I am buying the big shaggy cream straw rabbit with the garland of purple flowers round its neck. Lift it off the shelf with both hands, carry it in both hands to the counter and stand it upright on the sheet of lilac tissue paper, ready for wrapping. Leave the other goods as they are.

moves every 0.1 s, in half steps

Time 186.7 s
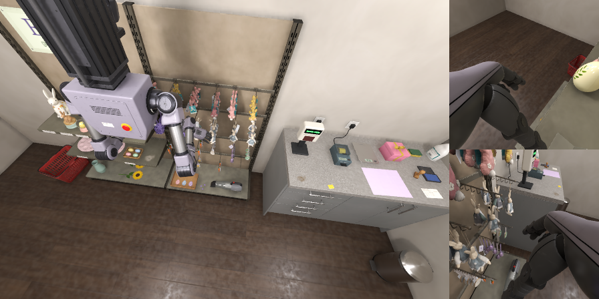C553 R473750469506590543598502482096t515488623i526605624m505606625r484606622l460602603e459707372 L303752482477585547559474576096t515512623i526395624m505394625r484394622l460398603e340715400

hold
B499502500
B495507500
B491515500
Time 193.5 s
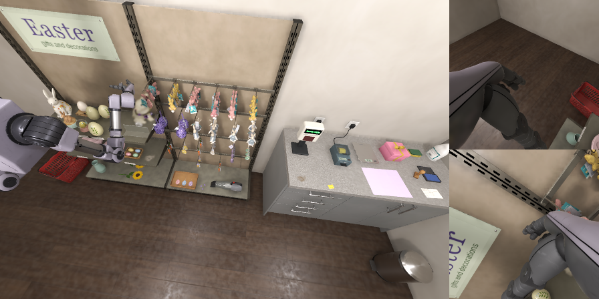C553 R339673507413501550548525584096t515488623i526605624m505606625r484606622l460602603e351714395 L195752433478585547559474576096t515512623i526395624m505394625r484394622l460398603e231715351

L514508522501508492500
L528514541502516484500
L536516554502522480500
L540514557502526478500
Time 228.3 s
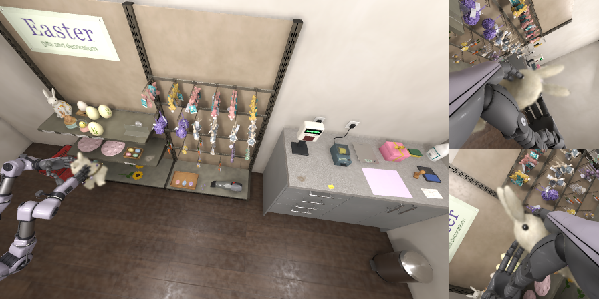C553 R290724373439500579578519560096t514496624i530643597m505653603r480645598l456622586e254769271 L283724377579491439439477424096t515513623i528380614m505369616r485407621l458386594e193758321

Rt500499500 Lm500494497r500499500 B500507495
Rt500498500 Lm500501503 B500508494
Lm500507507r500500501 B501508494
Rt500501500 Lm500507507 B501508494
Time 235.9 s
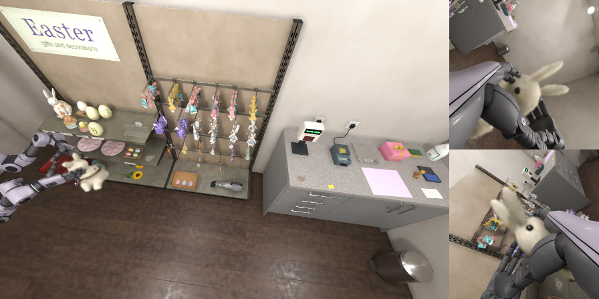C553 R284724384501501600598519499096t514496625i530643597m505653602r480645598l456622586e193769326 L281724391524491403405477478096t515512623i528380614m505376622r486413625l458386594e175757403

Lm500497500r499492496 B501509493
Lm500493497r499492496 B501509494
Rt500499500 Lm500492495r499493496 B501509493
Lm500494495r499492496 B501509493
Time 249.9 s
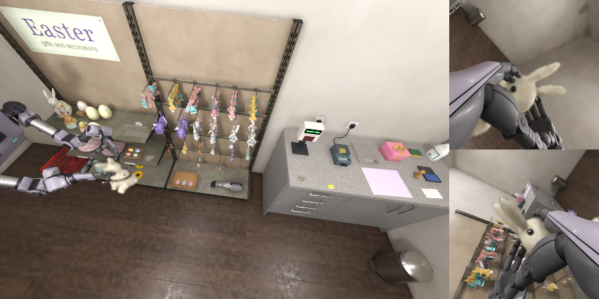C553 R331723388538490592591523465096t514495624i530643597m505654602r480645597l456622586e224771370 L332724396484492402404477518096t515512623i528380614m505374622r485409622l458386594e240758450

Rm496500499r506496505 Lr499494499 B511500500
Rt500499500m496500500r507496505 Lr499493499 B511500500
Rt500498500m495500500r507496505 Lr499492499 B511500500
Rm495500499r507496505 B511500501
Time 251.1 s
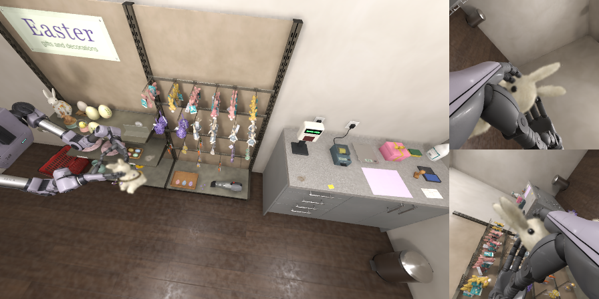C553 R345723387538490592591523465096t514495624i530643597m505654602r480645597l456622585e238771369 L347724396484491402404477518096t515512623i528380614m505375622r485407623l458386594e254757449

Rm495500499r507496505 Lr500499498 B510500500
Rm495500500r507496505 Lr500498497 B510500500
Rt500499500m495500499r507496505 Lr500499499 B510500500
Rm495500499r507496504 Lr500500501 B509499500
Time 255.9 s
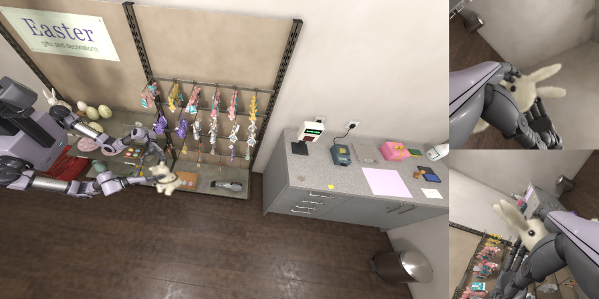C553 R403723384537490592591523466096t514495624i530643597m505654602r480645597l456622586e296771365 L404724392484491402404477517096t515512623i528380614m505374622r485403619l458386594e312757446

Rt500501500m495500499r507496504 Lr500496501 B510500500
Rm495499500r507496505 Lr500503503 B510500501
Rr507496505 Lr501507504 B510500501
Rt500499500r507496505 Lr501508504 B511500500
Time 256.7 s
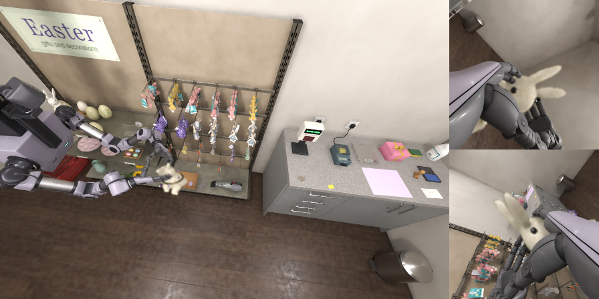C553 R412723384537490592591524466096t514496624i530643597m505653601r480647595l456622585e306771365 L414724392484491402404477518096t515512623i528380614m505376622r486411623l458386594e321757445

Lr499494498 B511499500
Rt500499500m500500501 B511500500
Lr500496499 B511500500
Rt500499500 Lr500495499 B511500500
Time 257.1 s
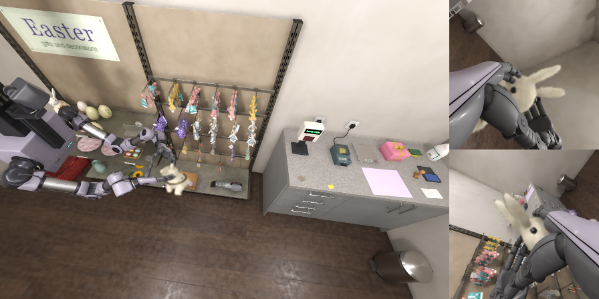C553 R417723384537490592591524466096t514496625i530643597m505655600r480647595l456622585e310771364 L418724392484491402404477518096t515512623i528380614m505375622r485407622l458386594e326757445

Rt500501500m500498502 Lr499494499 B510500500
Lr499494499 B510500500
B510499501
Rt500499500 Lr500497500 B510499501
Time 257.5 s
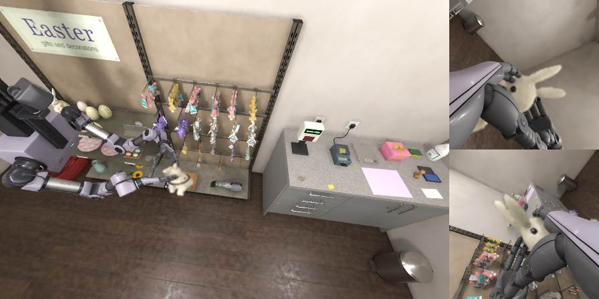C553 R422723384537490592591523466096t514497625i530643597m505654601r480647595l456622585e315771364 L423724391484491402404477517096t515512623i528380614m505374622r485405621l458386594e330757445

Lr500499501 B510500500
Rt500499500 Lr500500501 B510500500
Rt500501500 Lr500502502 B509500500
Rm500500501 Lr500502501 B509500500
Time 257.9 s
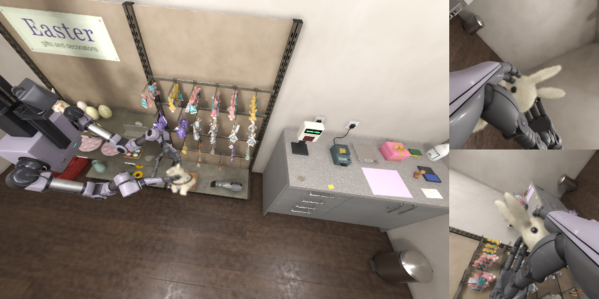C553 R426723383537490592591523466096t514496625i530643597m505654601r480647595l456622585e319771364 L427724391484491402404477517096t515512623i528380614m505375622r485407623l458386594e334757444

Lr500502500 B508500500
Rt500499500m500498502 Lr500501499 B508500500
Rr500499502 Lr500499498 B507500500
Rt500499500r500498502 B507500500
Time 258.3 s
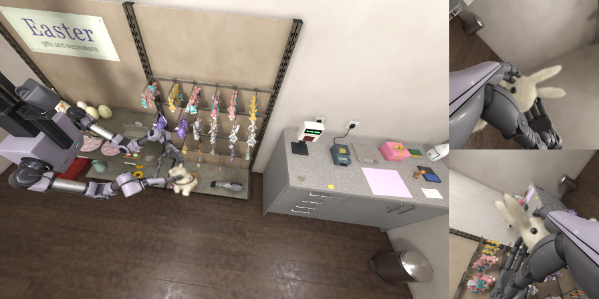C553 R429723383537490592591523466096t514496625i530643597m505654601r480647594l456622585e323771364 L430724391484491402404477517096t515512623i528380614m505375622r485408621l458386594e338757444

Rt500501500m500499501r500498503 Lr500498500 B506500500
B506500500
B505499500
Rt500499500 Lr500498501 B505499500
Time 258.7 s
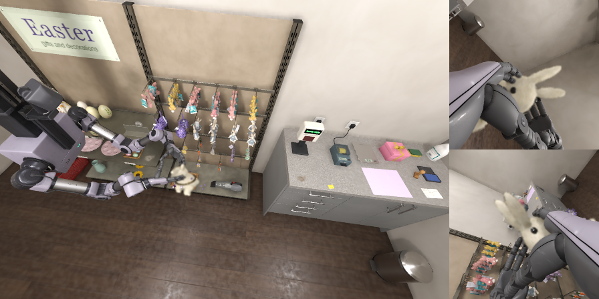C553 R432723383537490592591523466096t514497625i530643597m505654601r480648594l456622585e325771363 L433724391484491402404477517096t515512623i528380614m505375622r485407622l458386594e340757444

Lr500497501 B504500500
Rt500499500 Lr500496500 B504500500
Rt500501500r500497504
Lr500496499 B502500500
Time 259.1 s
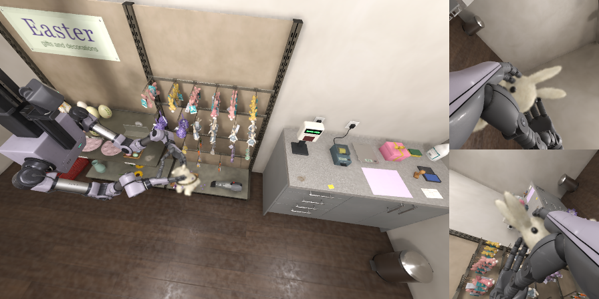C553 R433723383537490592591523466096t514496625i530643597m505654601r480648594l456622585e327771363 L434724391484491402404477517096t515512623i528380614m505375622r485406622l458386594e342757444

Rm500500501 Lr500496498
Lr500497498 B501500500
Rt500499500m500499501r500497503 Lr500498498
Rm500498502 Lr500500499 B501500500
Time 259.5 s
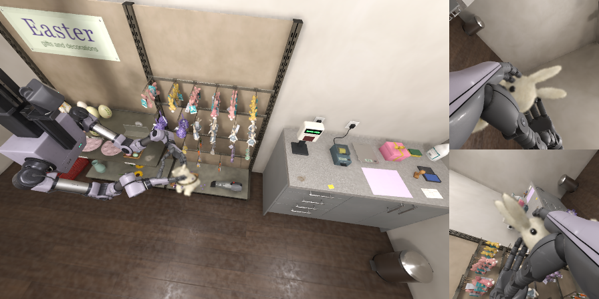C553 R433723383537490592591523466096t514496625i530643597m505654601r480647595l456622586e327771363 L435724391485491402404477517096t515512623i528380614m505374622r485405620l458386594e342757444

Lr500501501 B502500500
Rt500501500 Lr500502503 B504500500
Lr501505504 B505500500
Rt500501500 B506500501
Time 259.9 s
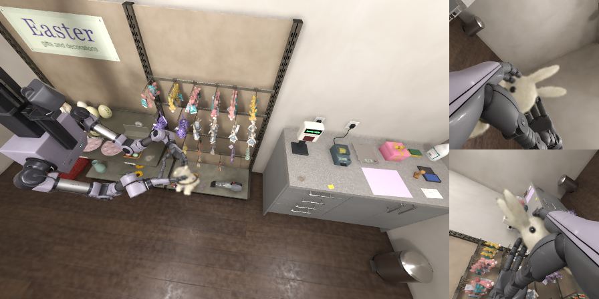C553 R435723383537490592591523466096t514497625i530643597m505653602r480646596l456622586e328771363 L436724391485491402404477517096t515512623i528380614m505375622r485409623l458386594e344757444

Rt500499500 Lr500500502 B507500501
Lr500495499 B508500500
Lr499490497 B508500500
Rt500501500 Lr499492496 B509500500
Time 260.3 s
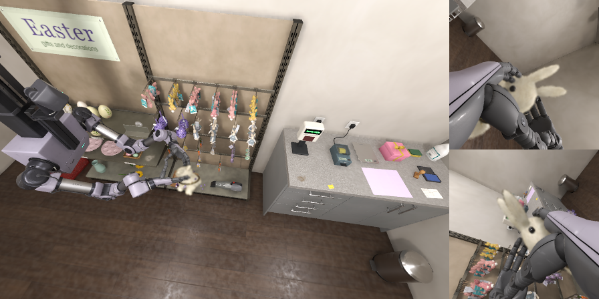C553 R439723383537490592591523466096t514496625i530643597m505654602r480646597l456622586e332771363 L440724391485491402404477517096t515512623i528380614m505373621r485408622l458386594e347757444

Lr499493496 B510500500
Rt500501500 Lr499492496 B511499500
Rt500499500 Lr499492498 B511499500
Lr500495501 B510500500
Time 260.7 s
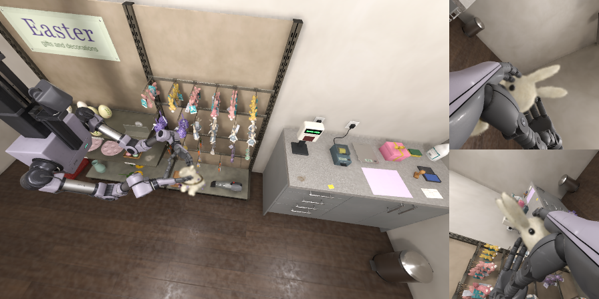C553 R443723382537490592591523466096t514497625i530643597m505653602r480646597l456622586e336771363 L444724390485491402404477517096t515512623i528380614m505373621r485404619l458386594e351757443

Lr500502503 B510500500
Rt500501500 Lr501507504 B510500500
Lr501508504 B509500500
Lr501507504 B508500500
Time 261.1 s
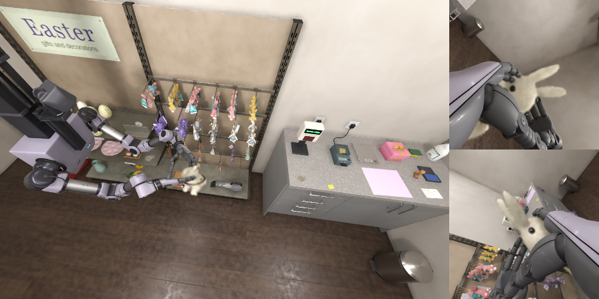C553 R447723382537490592591523466096t514497625i530643597m505653602r480645597l456622586e341771362 L449724390485491402404477517096t515512623i528380614m505374621r485411624l458386594e356757443

Rt500499500 Lr500502502 B508500500
Lr500496499 B507500500
Rt500499500 Lr499492496 B506500501
Rt500501500 B505500501
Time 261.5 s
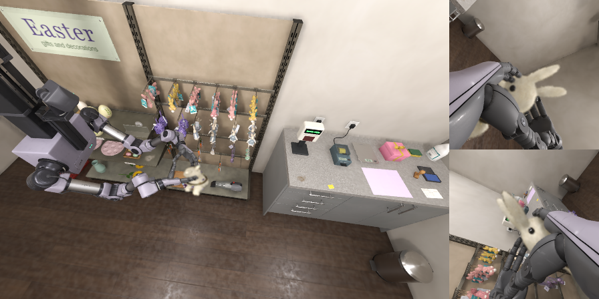C553 R450723382537490592591523466096t514496625i530643597m505653602r480645597l456622586e344771362 L452724390485491402404477517096t515512623i528380614m505373621r485410622l458386594e359757443

Lr499493496 B504500500
Lr499491496
Rt500499500 Lr499490497 B502499500
Lr499492500 B510499500
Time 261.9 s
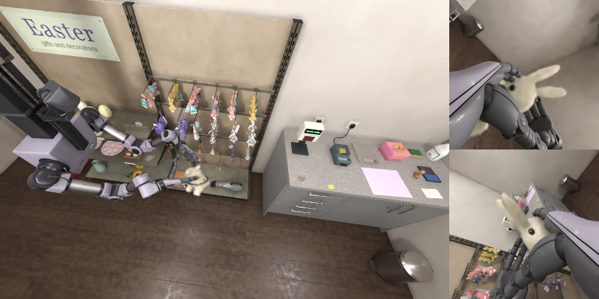C553 R451723382537490592591524466096t514497625i530643597m505653602r480645597l456622586e345771362 L452724390485491402404477517096t515512623i528380614m505372621r485403619l458386594e360757443

Rt500499500 Lr500499502 B525499500
Rt500501500 Lr501506504 B541499501
Lr501508504 B550499501
Lr501508504 B553499501
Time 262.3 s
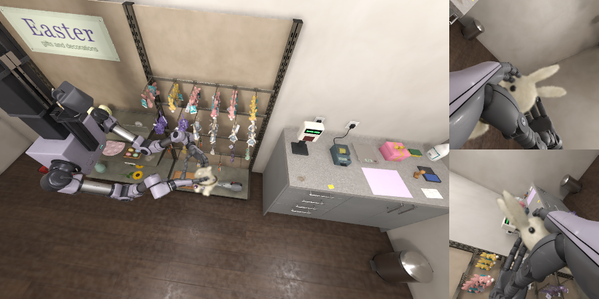C553 R466723381537490592591523466096t514497625i530643597m505653602r480645597l456622586e360771361 L468724389485491401404477516096t515512623i528380614m505374621r485409623l458386594e375757442

B550499501
Rt500499500 Lr500499500 B539499500
Lr499492497 B522500500
Lr499492496
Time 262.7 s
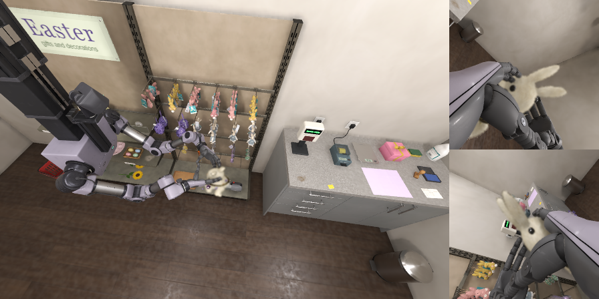C553 R485722381536490593591523467096t514496625i530643597m505653602r480645597l456622586e378771360 L486723388485491402404477517096t515512623i528380614m505373621r486412624l458386594e392757441

Rt500501500 Lr499492496 B499500500
Rt500501500 Lr499492496 B499500500
Lr499491497 B501500500
Rt500499500 Lr499492499 B503500500
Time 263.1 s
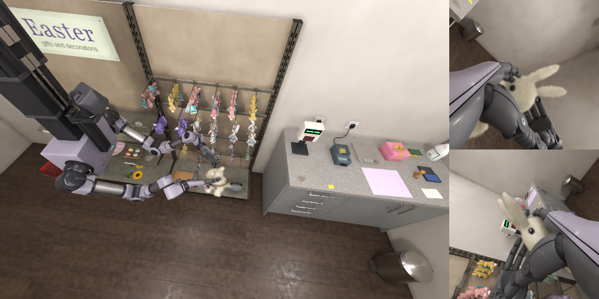C553 R484723381536490593591523467096t514497625i530643597m505653602r480645597l456622586e378771360 L485724389485491401404477517096t515512623i528380614m505373621r485404618l458386594e392757441

Lr500498502 B504500500
Lr501506504 B504500500
Rt500501500 Lr501508504 B505500500
Lr501508504 B505500500
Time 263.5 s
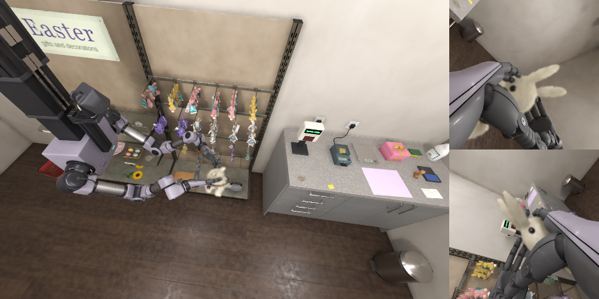C553 R485723381536490593591523467096t514496625i530643597m505653602r480645597l456622586e379771360 L487724389485491401404477516096t515512623i528380614m505374621r485409622l458386594e394757441

Rt500501500 B506500500
Lr500499501 B506499500
Rt500499500 Lr499492498 B506499500
Lr499492496 B507500500
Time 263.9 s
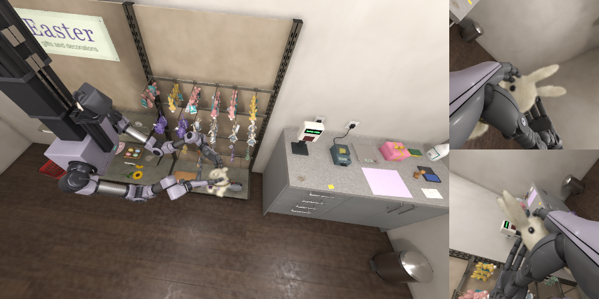C553 R488723380536490593591523467096t514497625i530643597m505653602r480645597l456622586e382771360 L490724388485491401404477517096t515512623i528380614m505373621r485411623l458386594e396757441

Lr499492496 B508500500
Rt500501500 Lr499493495 B508500501
Rt500501500 Lr499491496 B508500501
Lr499491499 B508500500
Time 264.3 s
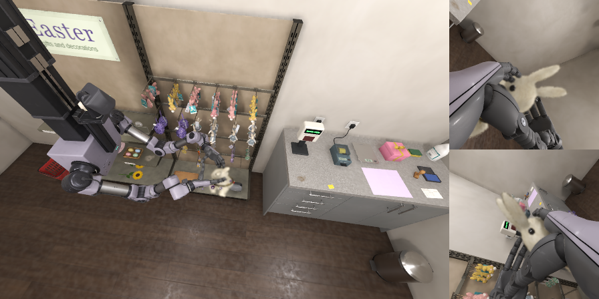C553 R492723381536490593591524467096t514497625i530643597m505653602r480645597l456622586e385771360 L493724388485491401404477516096t515512623i528380614m505373621r485404618l458386594e400757441

Rt500499500 Lr500498502 B509500500
Lr501507504 B509500500
Lr501507504 B510500500
Rt500501500 Lr501508504 B510500500
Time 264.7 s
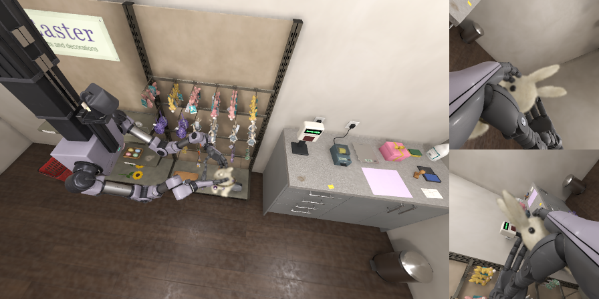C553 R496723380536490593591523467096t514496625i530643597m505653602r480645597l456622586e389771360 L497724388485491401404477516096t515512623i528380614m505374621r485410623l458386594e404757441

Lr501505503 B511499500
Rt500501500 Lr500500501 B511499500
Rt500499500 Lr499493498 B510500500
Lr499491496 B510500500
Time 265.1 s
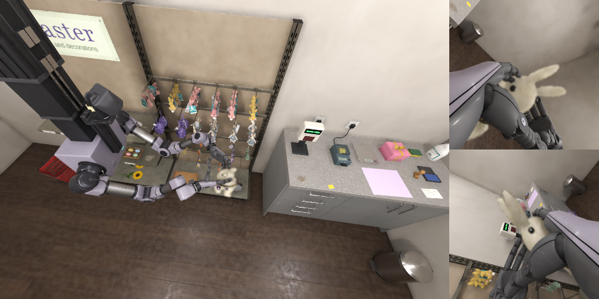C553 R501723380536490593591523467096t514497625i530643597m505653602r480645597l456622586e394771360 L502724388485491401404477516096t515512623i528380614m505373621r485411623l458386594e409757440

Lr499492496 B511500500
Rt500501500 Lr499492496 B511500500
Lr499490497 B511500500
Lr499491499 B511500501
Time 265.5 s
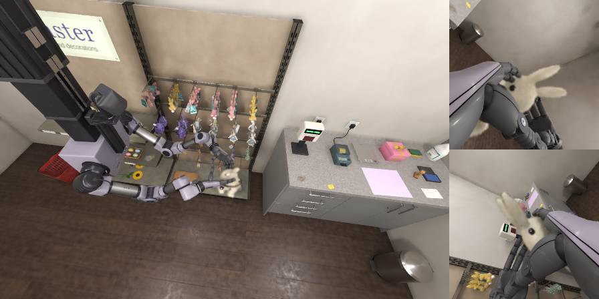C553 R505723380536490593591523467096t514497625i530643597m505653602r480645597l456622586e399771359 L506724388485491401404477516096t515512623i528380614m505373621r485405619l458386594e413757440

Rt500499500 Lr500496501 B511499501
Lr500503503 B511499500
Rt500499500 Lr501508504 B511500500
Rt500501500 Lr501508504 B511500500
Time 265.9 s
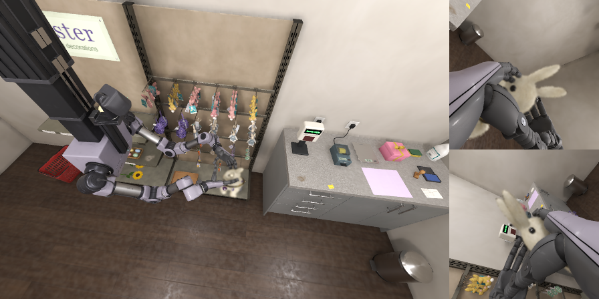C553 R510723380536490593591523467096t514496625i530643597m505653602r480646597l456622586e404771359 L511724388485491401404477516096t515512623i528380614m505374621r485409623l458386594e418757440

Lr501507503 B510500500
Lr500501501 B510500500
Rt500499500 Lr499494498 B510500500
Lr499492496 B509500500
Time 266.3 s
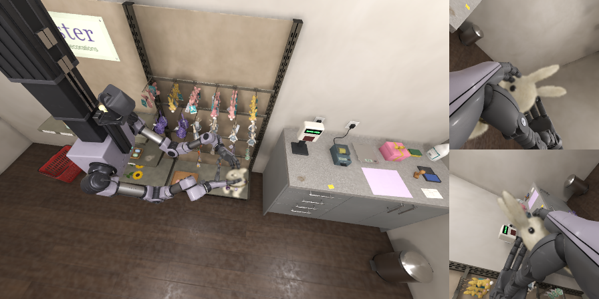C553 R515723380536490593591524467096t514497625i530643597m505653602r480646597l456622586e408771359 L516724387485491401404477516096t515512623i528380614m505373621r486412623l458386594e422757440

Rt500499500 Lr499492496 B509500500
Rt500501500 Lr499492496 B509499500
Lr499490497 B509499500
Lr499490499 B508500500
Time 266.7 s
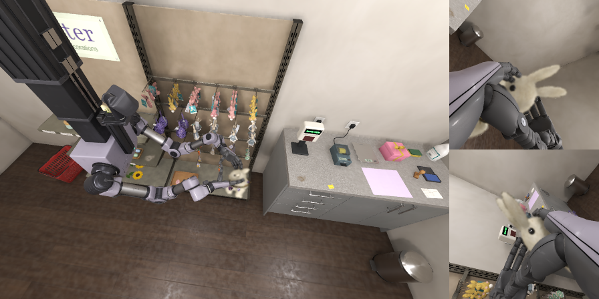C553 R518723379536490593591523467096t514497625i530643597m505653602r480646597l456622586e412771359 L519724387485491401404477516096t515512623i528380614m505373621r485405619l458386594e426757439

Rt500499500 Lr500495501 B507500500
Lr500502503 B507500501
Rt500499500 Lr501507504 B507500501
Rt500501500 Lr501508504 B506500500
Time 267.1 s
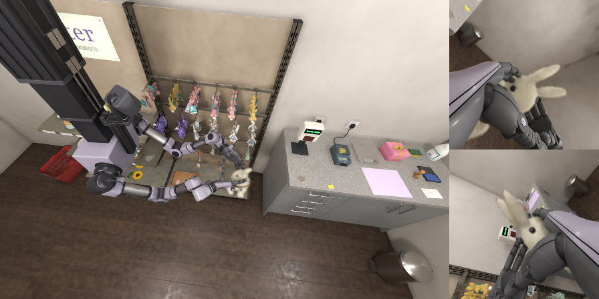C553 R522723379536490593591523467096t514496625i530643597m505653602r480646597l456622586e415771359 L523724387486491401404477516096t515512623i528380614m505374622r485408623l458386594e429757440

Lr501507503 B506500500
Lr500502501 B505500500
Rt500500499 Lr500496498 B504500500
Rt500499500 Lr499492496 B504500500
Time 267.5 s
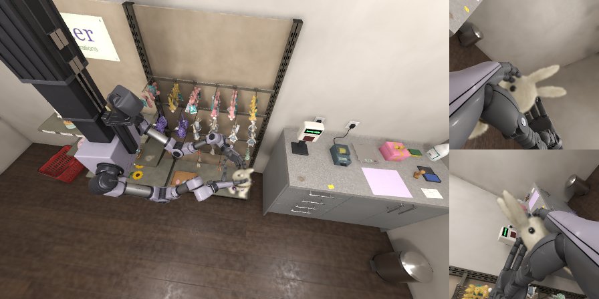C553 R524723379536490593591524467096t514497624i530643597m505653602r480646597l456622586e417771359 L525724387486491401404477516096t515512623i528380614m505374621r486412623l458386594e432757439

Rt500498500 Lr499492496 B503500500
Rt500497500 Lr499492496 B503500500
Rt500499500 Lr499490497
Rt500502500 Lr499490499 B501500500
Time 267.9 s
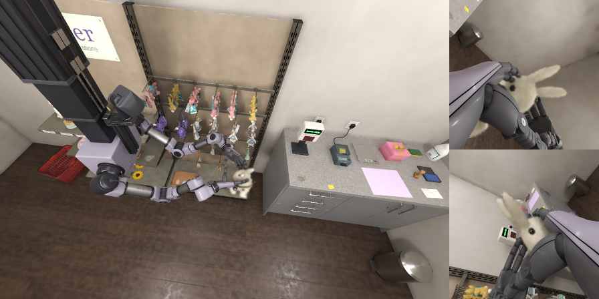C553 R525723379536490593591523467096t514495625i530643597m505653602r480646597l456622586e419771359 L526724387486491401404477516096t515512623i528380614m505373621r485404619l458386594e433757439

Rt500503500 Lr500495501
Rt500502500 Lr500502503 B505499500
Rt500499500 Lr501507504 B517499500
Rt500497500 Lr501508504 B532499500
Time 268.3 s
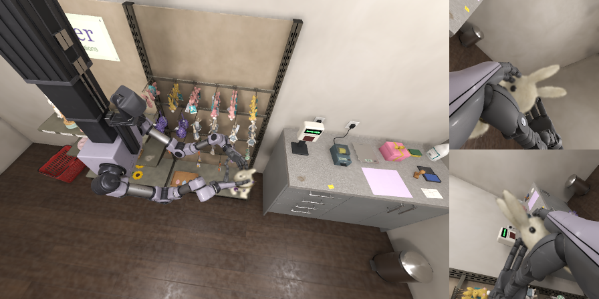C553 R527724379536490593591524467096t514497625i530643597m505653602r480646597l456622586e421771358 L528725387486491401404476516096t515512623i528380614m505374622r485407622l458386594e436757439

Lr501507503 B543499501
Rt500501500 Lr500502501 B544499501
Rt500503500 Lr500495498 B536500501
Lr499492496 B520500500
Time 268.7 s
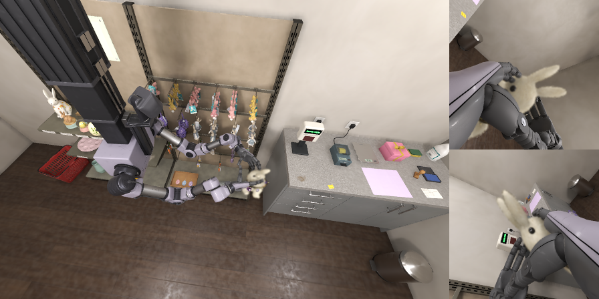C553 R546722378536490593592523467096t514496625i530643597m505653602r480646597l456622586e439771357 L547724386486491401404477516096t515512623i528380614m505374621r486412624l458386594e453757438

Rt500499500 Lr499492496 B510499500
Rt500497500 Lr499492496 B516497502
Lr499490497 B531495503
Rt500501500 Lr499491499 B544494504
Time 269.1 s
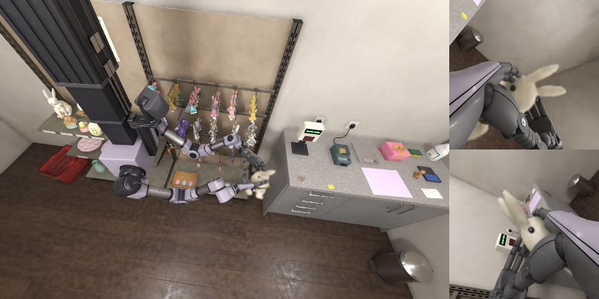C553 R556723378535490593592524468096t514495625i530643597m505653602r480646597l456622586e448771356 L557725386486491401404477515096t515512623i528380614m505373621r485404619l458386594e461758437

Rt500503500 Lr500495501 B550494505
Lr500503503 B545494504
Rt500500499 Lr501508504 B534495503
Rt500497499 Lr501508504 B517498502
